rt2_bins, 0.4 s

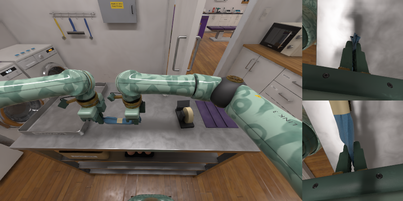R 424 68 82, 0 0 -100, 100 0 0, 7. L 425 230 83, -2 0 -100, 100 1 -2, 4. Base. Head 0 45. Camera 163 1 477, 71 0 -71, 0 -100 0

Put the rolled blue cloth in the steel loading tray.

0 128 128 128 128 128 128 246 128 128 128 128 128 128 251 128 142 128 128 128
